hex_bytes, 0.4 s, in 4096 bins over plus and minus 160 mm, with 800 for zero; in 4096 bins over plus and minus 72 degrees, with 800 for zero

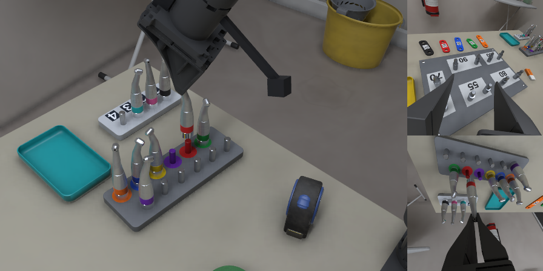R -17 381 495, -48 86 19, -38 0 -92, 8. L -320 394 -32, -20 43 88, 97 -4 24, 75. Camera 528, 2 69 72, 100 -2 0

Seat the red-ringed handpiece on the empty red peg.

83B7BF8677F9800805FFF800800801800800800000
